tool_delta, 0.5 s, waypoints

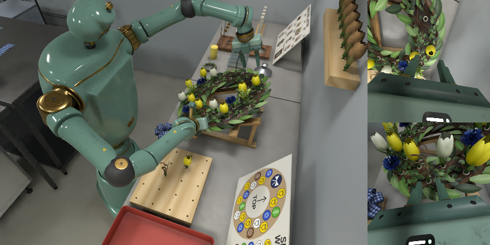R 75 821 743, 41 57 72, 90 -39 -20, 34. L 282 625 894, 33 94 -10, 89 -35 -31, 47. Base. Camera 971, -1 75 67, 100 1 0

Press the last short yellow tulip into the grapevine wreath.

R493497390500500500500 L499500500
